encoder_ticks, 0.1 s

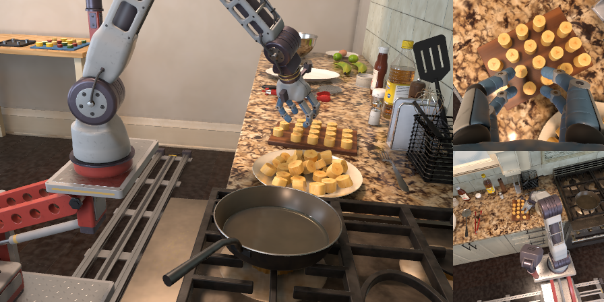R joints -9 20 115 44 31 8, 830 175 1002, 28 41 -87, 82 -58 0, 41, tips 18 -28 146, 18 28 146, -18 28 146, -18 -29 147. Torso joints 397. Base. Camera 742 -1026 1398, -10 91 -40, 99 12 3
1948,2279,3358,2554,2398,2137,41,18,-28,146,18,28,146,-18,28,146,-18,-29,147,397,0,0,2048

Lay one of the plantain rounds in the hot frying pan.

1948,2313,3370,2613,2366,2069,40,18,-27,146,18,28,147,-18,28,147,-18,-27,147,397,0,0,2048
